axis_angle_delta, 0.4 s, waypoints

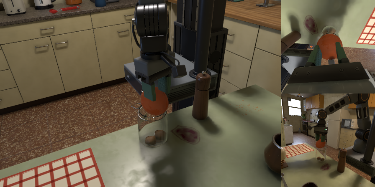R 246 368 191, -2 5 -100, 96 26 0, 43. Camera 482 827 506, -32 -79 -53, -91 41 -6

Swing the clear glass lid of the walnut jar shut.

position: 0.7 -2.9 -3.4; rotation: 0.97 0.23 0.00 6.6
